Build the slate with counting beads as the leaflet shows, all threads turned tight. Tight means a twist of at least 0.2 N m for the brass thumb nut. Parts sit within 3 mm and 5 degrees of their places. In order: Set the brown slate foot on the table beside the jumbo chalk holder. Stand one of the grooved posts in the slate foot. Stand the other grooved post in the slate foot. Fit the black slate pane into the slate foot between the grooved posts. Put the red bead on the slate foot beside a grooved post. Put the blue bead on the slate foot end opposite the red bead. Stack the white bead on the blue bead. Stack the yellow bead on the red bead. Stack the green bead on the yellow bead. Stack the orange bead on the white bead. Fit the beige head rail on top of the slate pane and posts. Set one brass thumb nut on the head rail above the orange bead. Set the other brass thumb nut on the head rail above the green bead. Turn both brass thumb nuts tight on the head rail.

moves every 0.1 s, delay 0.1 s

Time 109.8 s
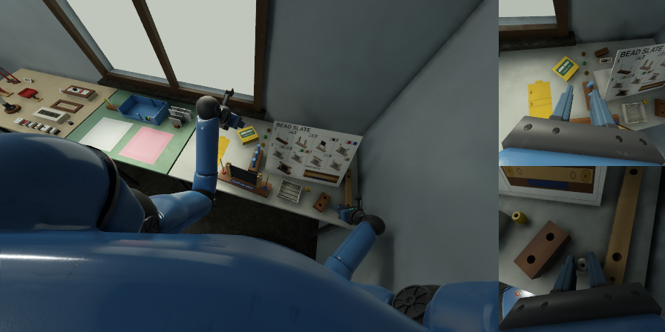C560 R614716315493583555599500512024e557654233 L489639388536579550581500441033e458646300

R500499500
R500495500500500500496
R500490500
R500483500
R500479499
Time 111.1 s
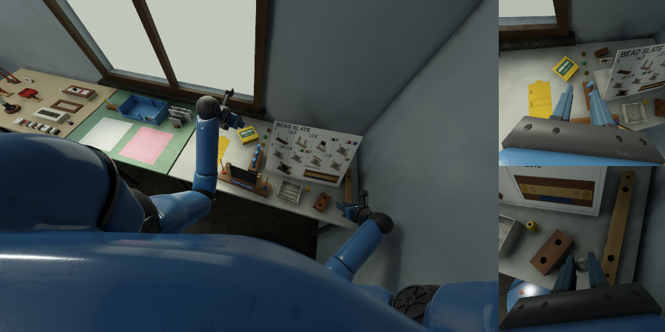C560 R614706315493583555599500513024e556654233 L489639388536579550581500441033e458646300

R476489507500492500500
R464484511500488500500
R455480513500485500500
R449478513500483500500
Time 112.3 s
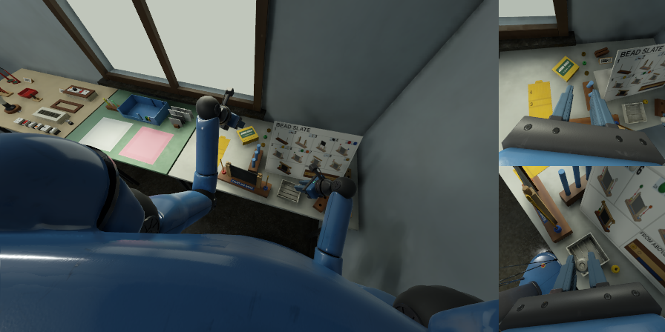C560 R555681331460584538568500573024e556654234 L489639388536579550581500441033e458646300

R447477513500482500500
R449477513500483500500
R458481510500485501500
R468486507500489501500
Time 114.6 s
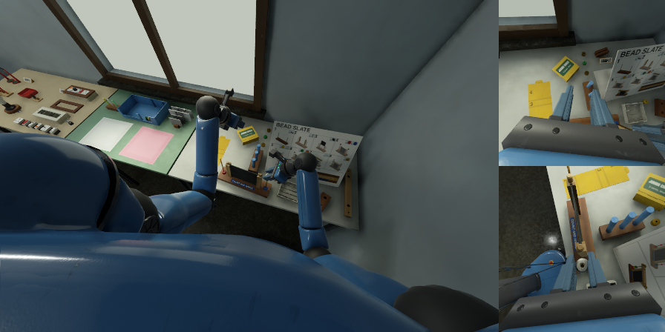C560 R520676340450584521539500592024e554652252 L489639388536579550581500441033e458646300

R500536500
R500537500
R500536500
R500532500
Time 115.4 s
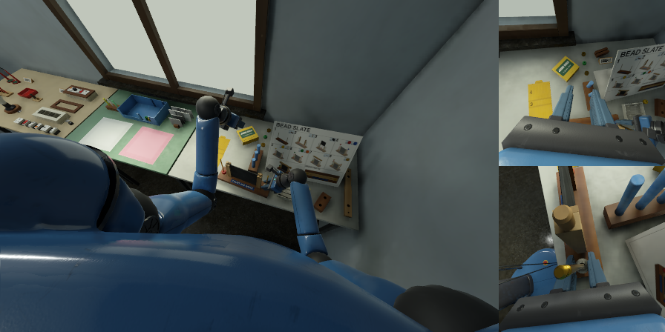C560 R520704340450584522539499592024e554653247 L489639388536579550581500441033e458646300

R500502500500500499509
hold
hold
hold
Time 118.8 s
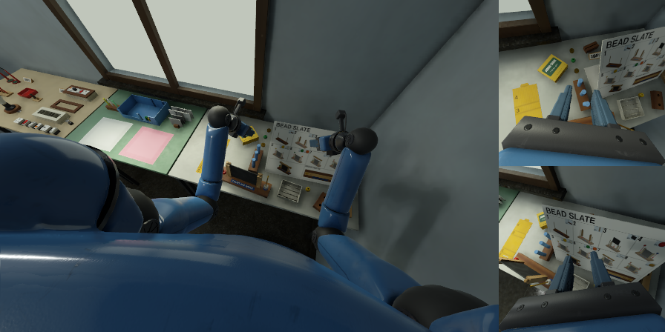C560 R569639361486579560597500523033e564646268 L502648382542579545573500432037e460649293

R500500500 L543533478500512500500
L543532478500512500500
L544532477500513499500
L544532477500513499500
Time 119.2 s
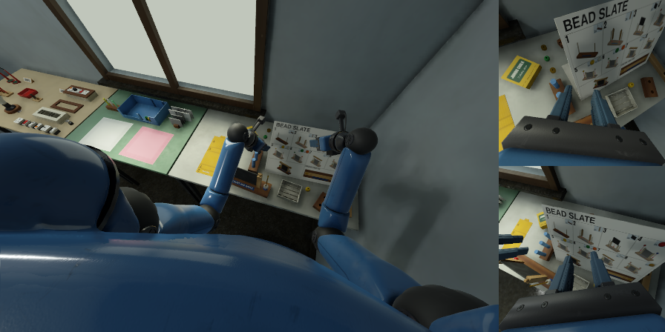C560 R569639361486579560597500523033e564646268 L521662372550579536559500419037e462651285

L544532477500513499500
L544532477501513499500
L544532477501512499500
L544532477500512500500
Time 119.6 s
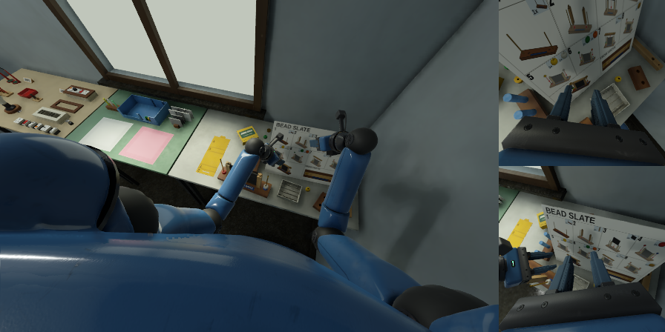C560 R569639361486579560597500523033e564646268 L541677361557578526542500409037e464651282

L543531478500513500500
L543532477500513499500
L544532478500513499500
L543531478500513499500
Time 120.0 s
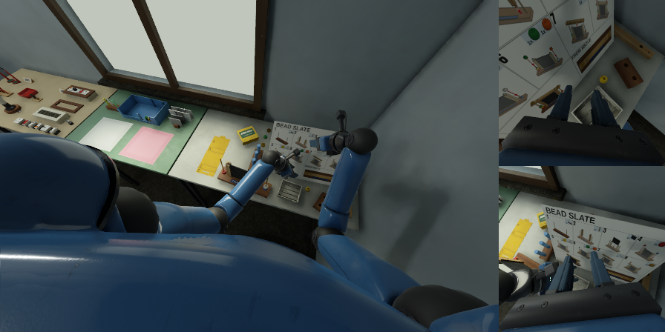C560 R569639361486579560597500523033e564646268 L560691351561578515524500403037e470650284

L541529479500512499500
L534524482500509500500
L524517486500507500500
L514510492
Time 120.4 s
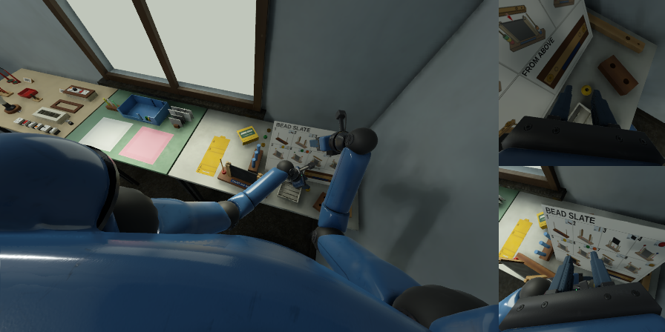C560 R569639361486579560597500523033e564646268 L577705342563578504507500400037e480646288

L507504497500502499500
L502501498
hold
hold
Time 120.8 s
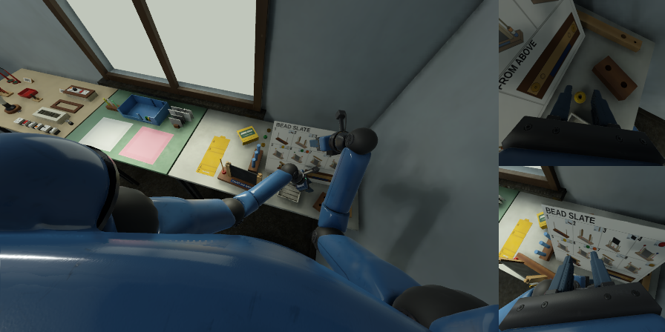C560 R569639361486579560597500523033e564646268 L581708339563577501502500400037e484644289

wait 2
L502501501
L503503501500500501500
L504507500
L503511500
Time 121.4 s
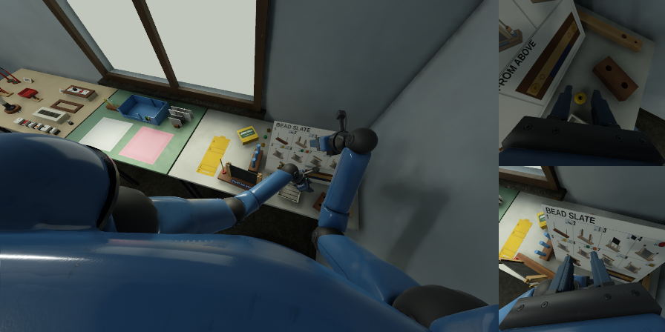C560 R569639361486579560597500523033e564646268 L582708340563578501502500400037e485644290

L503513500
L502513500
L500511500
L500507500
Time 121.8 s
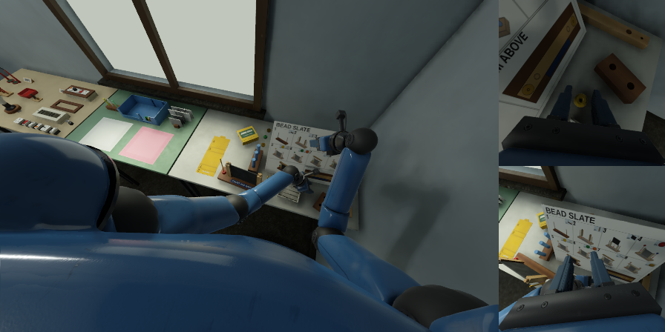C560 R569639361486579560597500523033e564646268 L583714340563578501502500400037e487642292

L500502500
hold
L500500500500500500484
L500500500
hold
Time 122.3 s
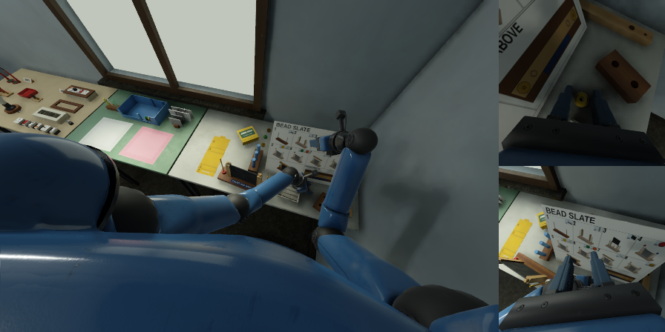C560 R569639361486579560597500523033e564646268 L583716340563578501502500400037e488641292

hold
hold
hold
L500499500
L500495500500500500495
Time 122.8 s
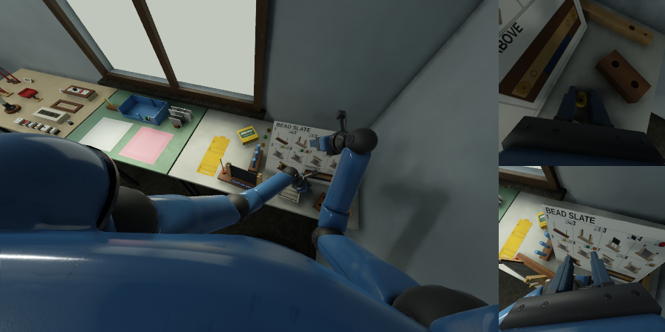C560 R569639361486579560597500523033e564646268 L583716340563578501502500400025e488641292

L500490500
L500483499
L500479500
L500482500
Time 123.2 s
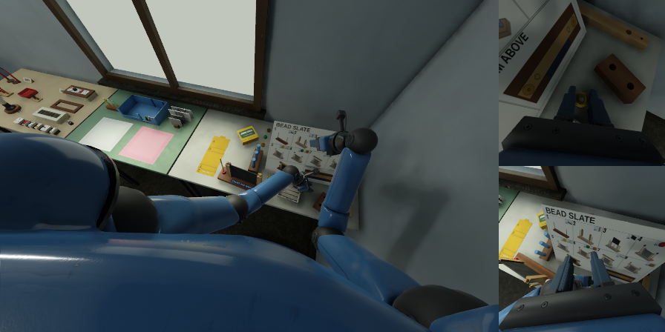C560 R569639361486579560597500523033e564646268 L583711340563578501502500400025e487642291

L500487500
L500493500
hold
hold
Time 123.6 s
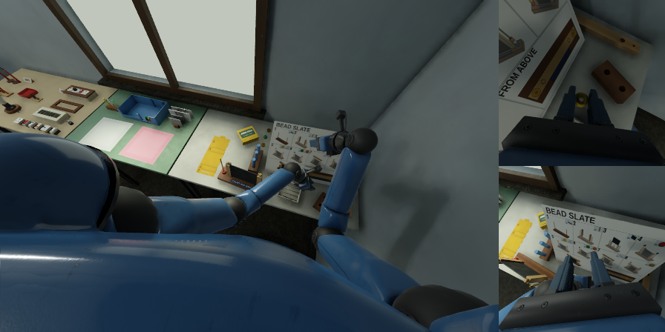C560 R569639361486579560597500523033e564646268 L583706340563578501502500400025e485643290

L497496498
L494490496
L489482493
L484473490
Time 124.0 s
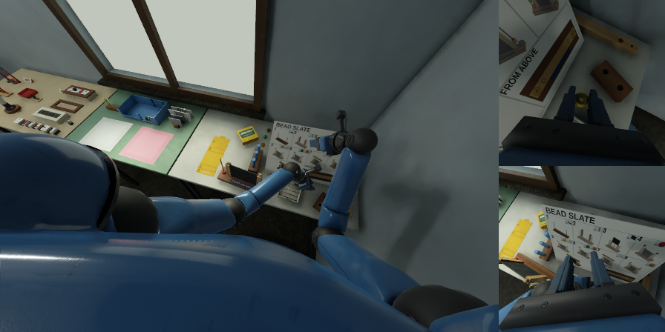C560 R569639361486579560597500523033e563646267 L582704339563578501502500400025e484644289

L479465487
L475460485
L473457483
L473456483
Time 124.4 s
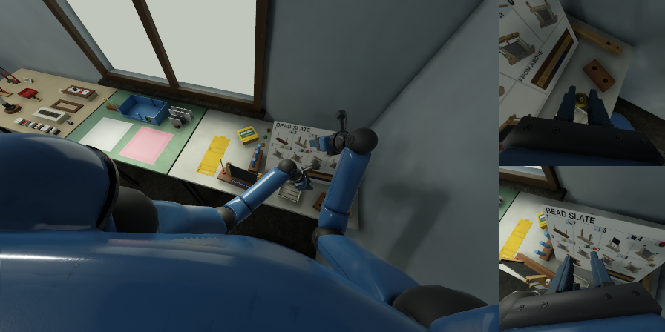C560 R569639361486579560597500523033e564646268 L573689334563578502502500400025e475649282

L476460484
L479467487
L485477491
L491486494
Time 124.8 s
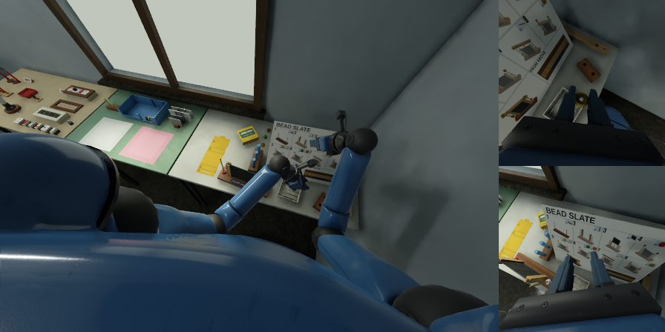C560 R569639361486579560597500523033e564646268 L562672327563578502502500400025e468652277

L496493497
hold
hold
hold
B501501500
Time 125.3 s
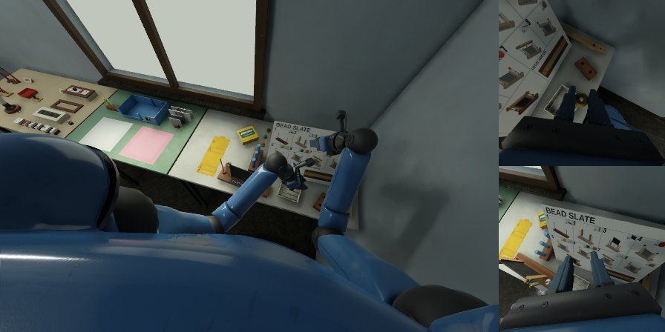C560 R569639361486579560597500523033e564646268 L560668325563578501502500400025e467652276

B505506500
B511513500
B516520500
B521526500
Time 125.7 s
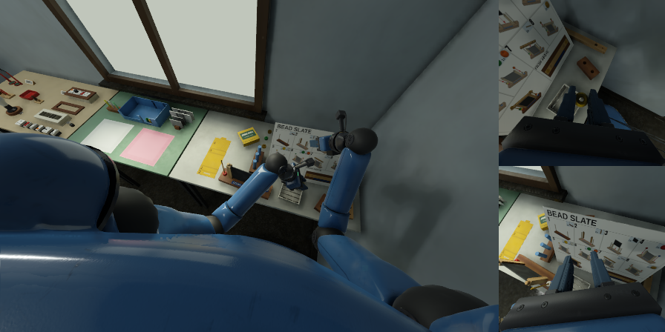C559 R569639361486578561597500523033e563646268 L559668326562578502502500400025e466652277

B526531500
B530535499
B532538499
B533541500
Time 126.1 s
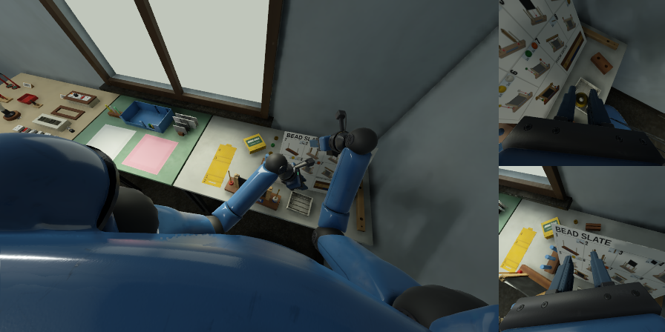C560 R569639361486579560597500523033e565646265 L560668325563578501502500400025e468652274

B535542500
B536543500
B535542500
B533540500
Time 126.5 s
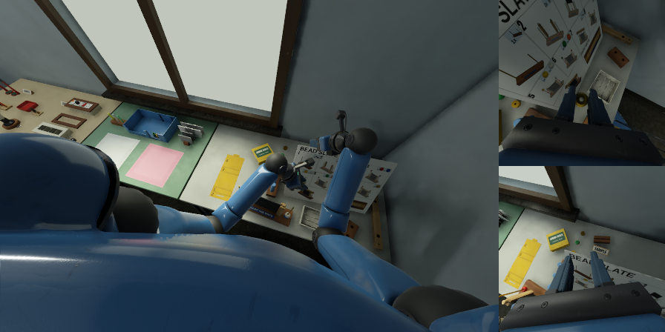C560 R569639361486579560597500523033e565646265 L560668326563578501502500400025e468652274

B531538499
B528534499
B524529500
B520524500
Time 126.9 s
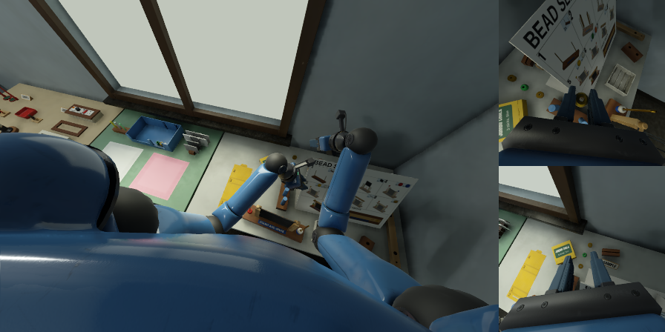C560 R569639360486579560597500523033e565646265 L560668325563578501502500400025e468652274

B516519500
B510512500
B504505500
hold
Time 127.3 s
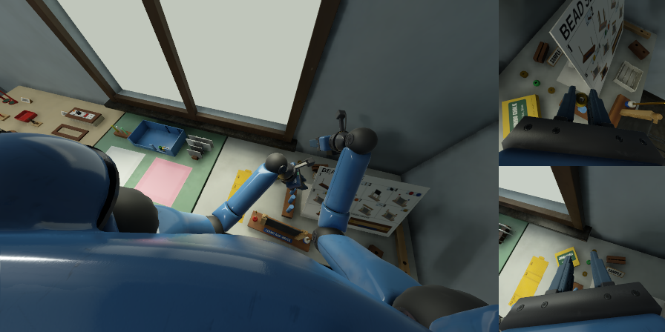C560 R570639360486579560597500523033e565646266 L560668325563578501502500400025e468652275

hold
hold
hold
hold
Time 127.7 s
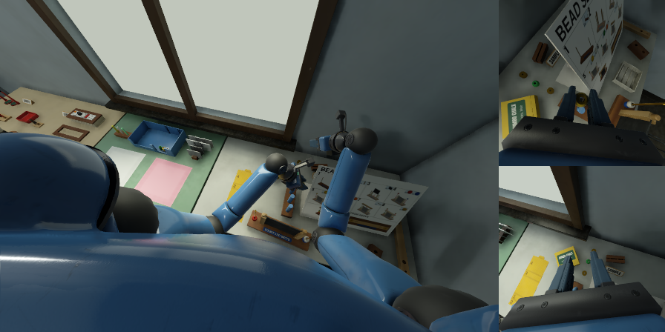C560 R569639361486578560597500523033e563646269 L560668326563578502502500400025e466652277

hold
L500500500
hold
hold
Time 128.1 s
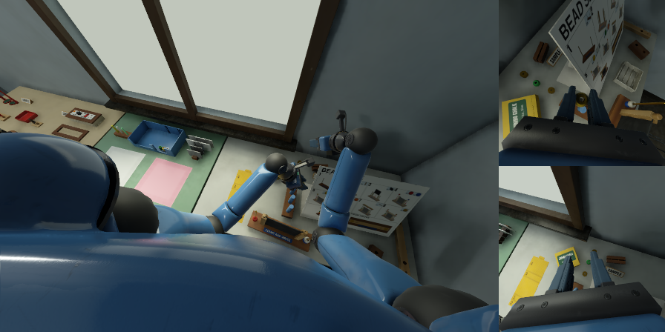C560 R569639361486579560597500523033e564646267 L560668325563578501502500400025e467652276

L496500499
L488501498
L475502495500501501500
L463502491499502502500
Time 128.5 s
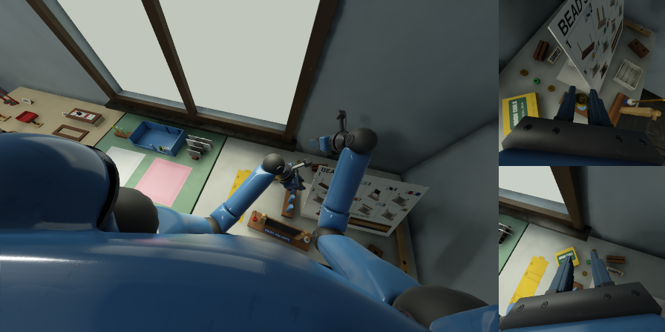C560 R569639361486579560597500523033e563646268 L556669325563578501502500400025e465652275

L455501487499503502500
L450500482500503502500
L448497478500503501500
L449495475500504501500
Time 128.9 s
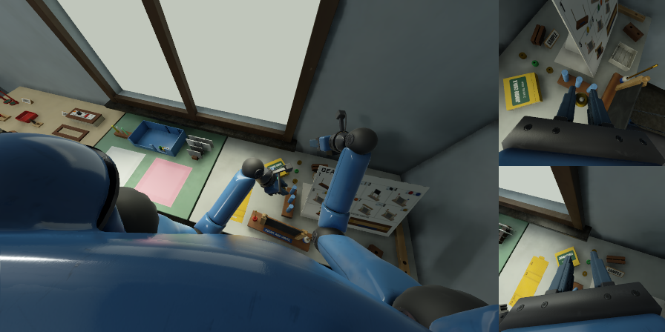C560 R569639361486579560597500523033e564646268 L536669318561579499498500400025e454654266

L452493472500505502500
L454492470499506502500
L458496473499509500500
L463501477500513499500
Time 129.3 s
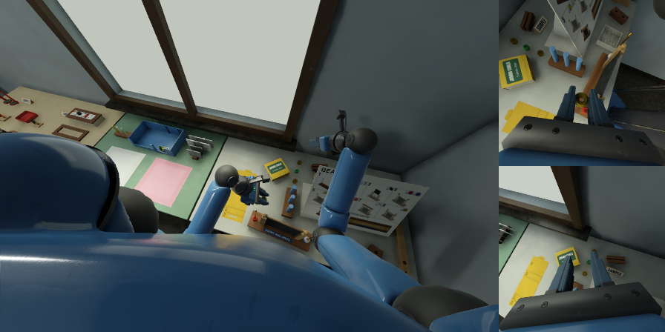C560 R569639361486579560597500523033e564646268 L515666307559580494490499401025e443652250

L472503483500514498500
L481504489500512498500
L489503495500508499500
L494502498500505499500
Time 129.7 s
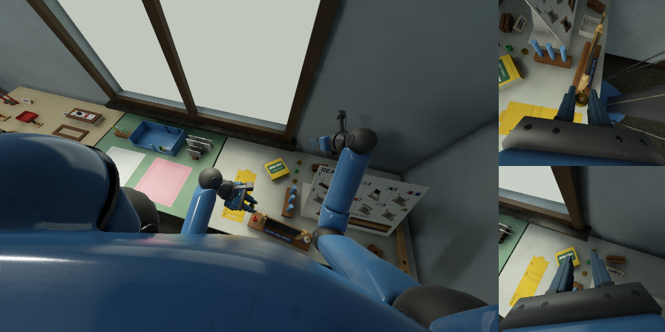C560 R569639361486579560597500523033e564646268 L504667300560578483472501404025e443650241

L498501499
hold
hold
hold
hold
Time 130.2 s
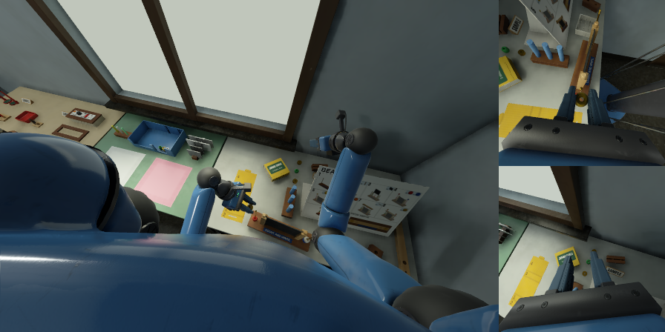C560 R569639361486579560597500523033e564646268 L503667300560578481469501405025e444650240

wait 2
L503500499
L506500498
L510501497
L513503497
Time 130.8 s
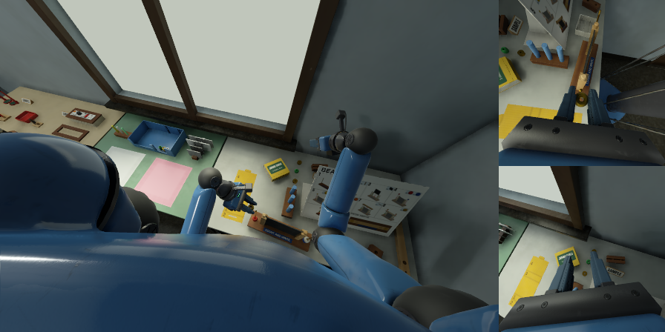C560 R569639361486579560597500523033e564646268 L504667299560578481469501405025e443650240

L511506497
L508510498
L504517498
L501523499
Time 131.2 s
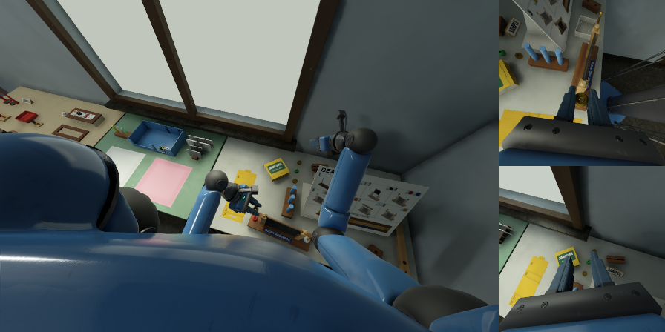C560 R569639361486579560597500523033e564646268 L509670298560578481469501405025e441650241

L500529500
L500534500
L500537500
L499538500
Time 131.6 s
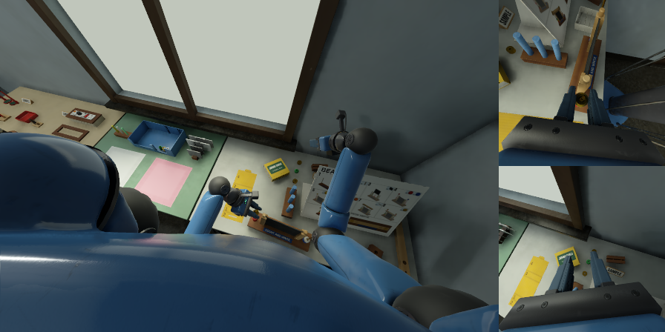C560 R569639361486579560597500523033e564646268 L510683298560578481469500405025e439649238

L499536500
L499533500
L500526500
L500519500
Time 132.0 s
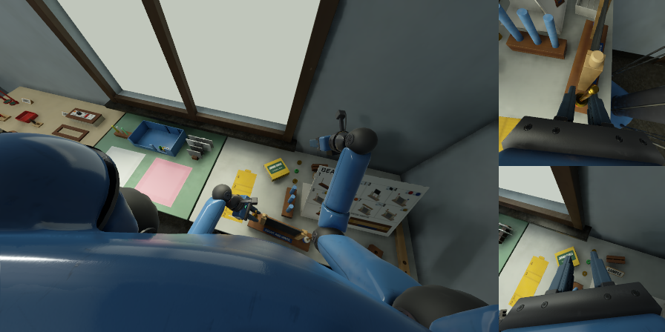C560 R569639361486579560597500523033e564646268 L509699298560578481469500405025e439649237

L500512500
L500505500500500500510
L500501500500500500508
hold
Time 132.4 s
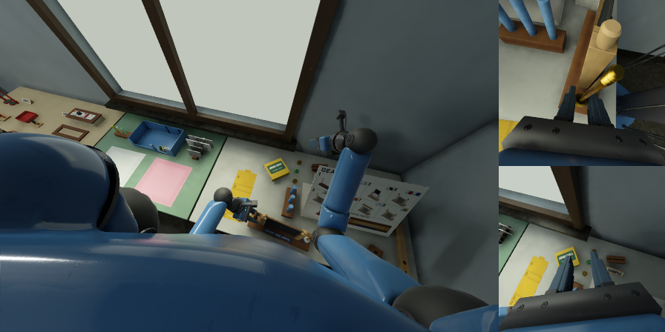C560 R569639361486579560597500523033e564646268 L509705298560578481469501405025e439649238

hold
hold
hold
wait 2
L498496500
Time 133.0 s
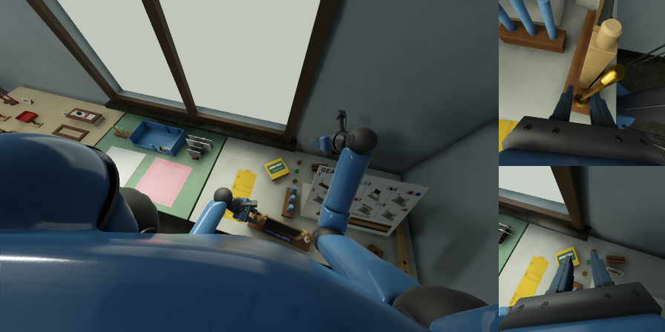C560 R569639361486579560597500523033e564646268 L509705298560578481469501405033e439649238

L495491501
L490482503
L485473504500500500504
L482470505499498501500
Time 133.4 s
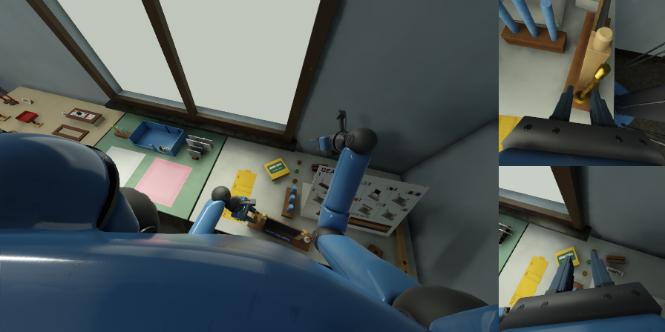C560 R569639361486579560597500523033e564646268 L507701299560578481469501405033e440649236

L483473507499497502500
L492486520500493503500
L504499534500489504500
L515508546499486504500
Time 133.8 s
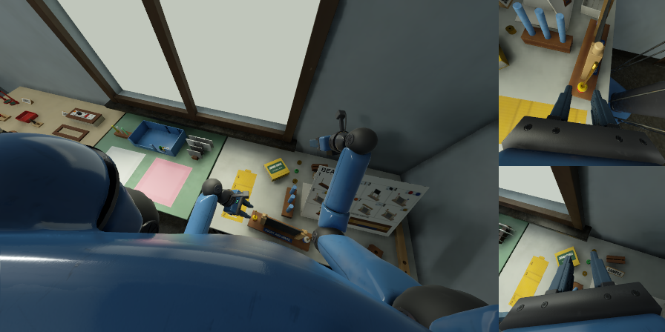C560 R569639361486579560597500523033e564646268 L501690304559579485475500403037e444649236

L522511553499484504500
L528508555500483503500
L532505554501483502500
L535501553502484501500
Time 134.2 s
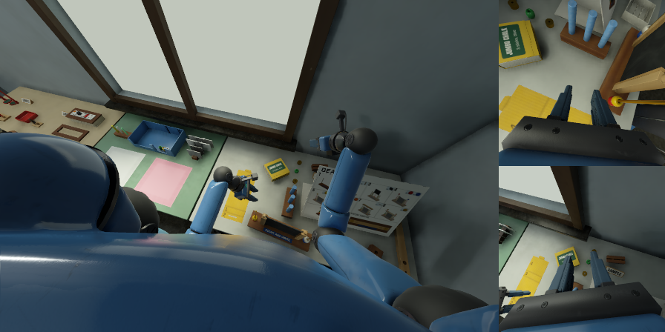C560 R569639361486579560597500523033e564646267 L510694325557582497498498400037e448653253

L537497552502484500500
L540493549502484498500
L542491546502484497500
L545489542502486497500
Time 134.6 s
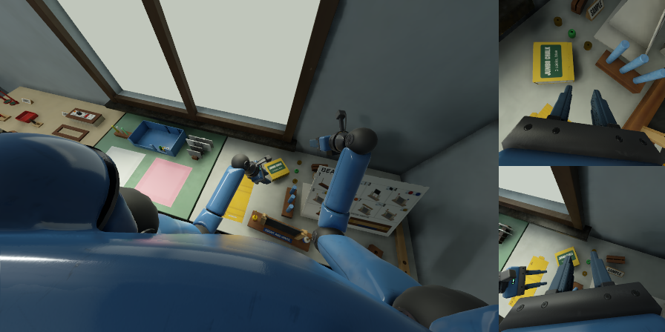C560 R569639361486579560597500523033e564646268 L526693348555582512522499402037e456653271

L547489538502487496500
L547499531502490496500
L547512523501494497500
L547525515501497498500
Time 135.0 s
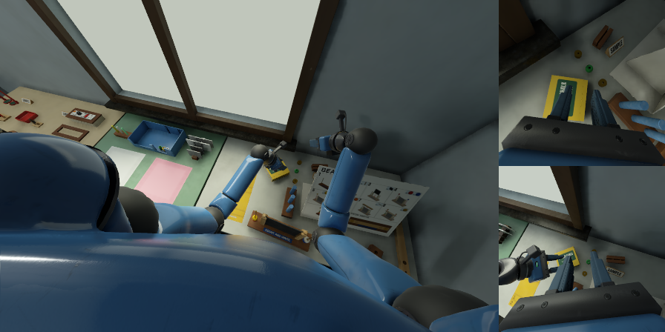C560 R569639361486579560597500523033e564646268 L546690365556579524540500408037e467650285

L544534508
L537533502
L528527499
L517517497
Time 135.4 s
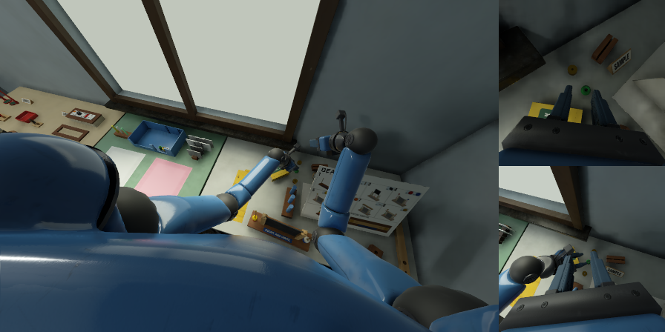C560 R569639361486579560597500523033e563646267 L565703369557578526542499409037e480644295

L508509497
hold
hold
L500500500
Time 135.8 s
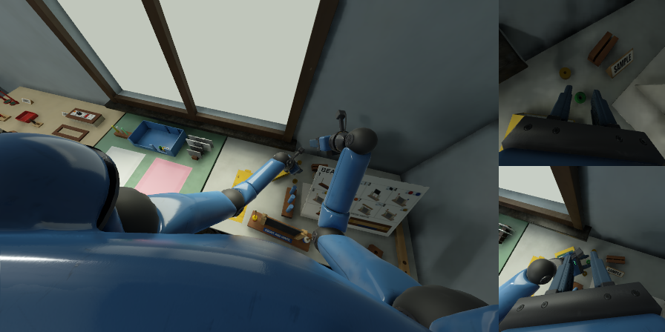C560 R569639361486579560597500523033e564646268 L570708369557578526542500409037e484641297

hold
hold
L500500499
hold
hold
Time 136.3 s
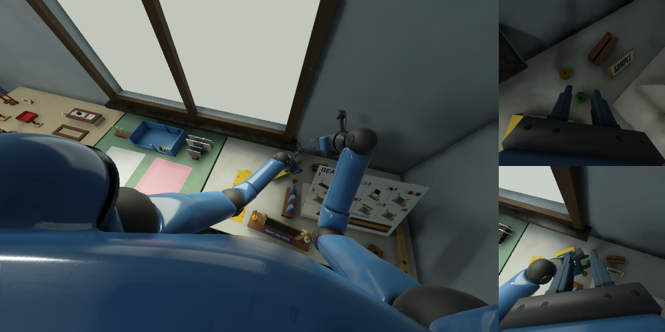C560 R569639361486579560597500523033e564646268 L570708369557578526542500409037e484641297

L501501500
L502504501
L503507501501499500500
L503511501
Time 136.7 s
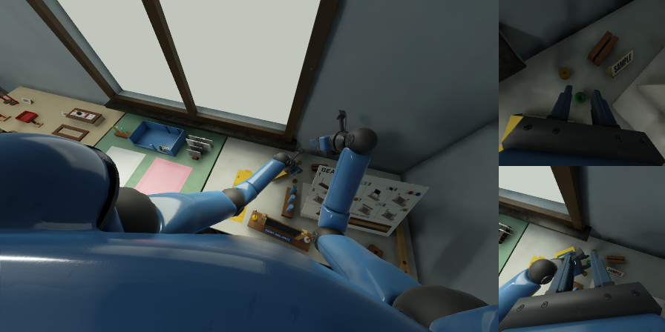C560 R569639361486579560597500523033e564646268 L571709369557578526542500409037e484641298

L503513500
L502512500
L500510500
L499506500
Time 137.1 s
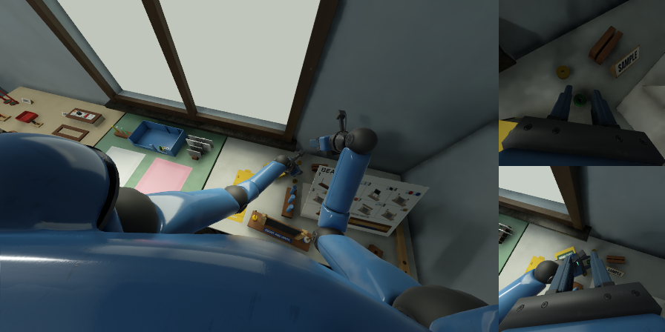C560 R569639361486579560597500523033e564646268 L572714369557578527543500410037e487639300

L499502500
hold
hold
L500500500500500500485
hold
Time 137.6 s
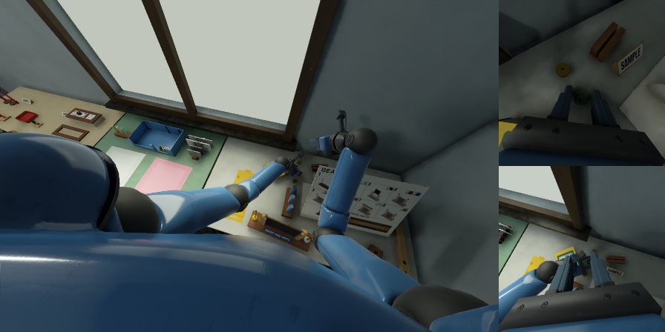C560 R569639361486579560597500523033e564646268 L572716369557578527543500410037e487638300

hold
hold
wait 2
L500497500500500500495
L500493500
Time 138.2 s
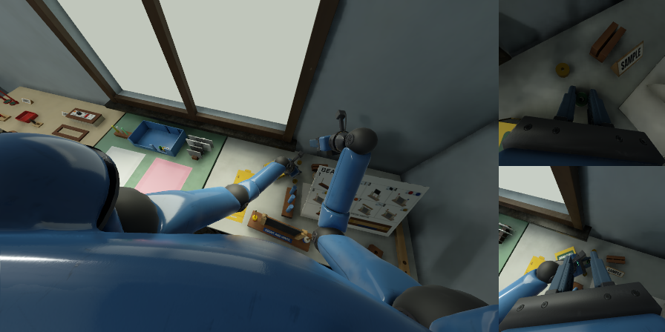C560 R569639361486579560597500523033e564646268 L572716369557578527543500410025e488638300

L500487500
L500481499
L500480499
L500484500
